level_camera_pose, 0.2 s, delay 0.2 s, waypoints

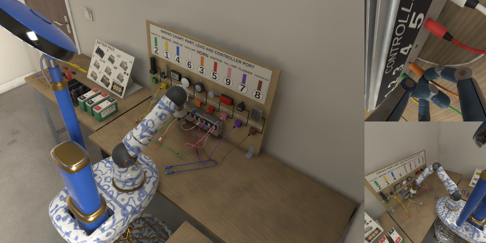R 5 1174 1363, 12 91 40, -64 38 -67, 15, tips 0 29 102, 9 2 133, -8 2 133. Base. Camera 1236, 0 66 75, 100 -1 0
R501794591512591540436538433015t500500500i500500500m500500500 B500500500

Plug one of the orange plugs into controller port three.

R503794593513591540436539434001t500500499i486496491m514496491
